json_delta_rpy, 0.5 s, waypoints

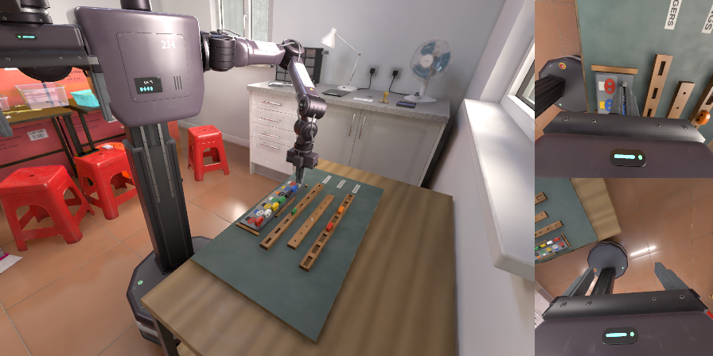R 373 -238 420, 0 0 -100, 0 -100 0, 110. L 324 402 55, 1 0 -100, 97 26 0, 3. Base. Camera 841 -242 536, -64 58 -50, 66 75 3

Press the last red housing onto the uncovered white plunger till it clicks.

{"right": {"position": {"x": 0.2, "y": -0.1, "z": -0.1}}, "left": {"position": {"x": 0.1, "y": 0.3, "z": 3.2}, "grip": 0.12}, "base": {"forward": -0.1, "left": 0.1, "turn_left": 0.0}}
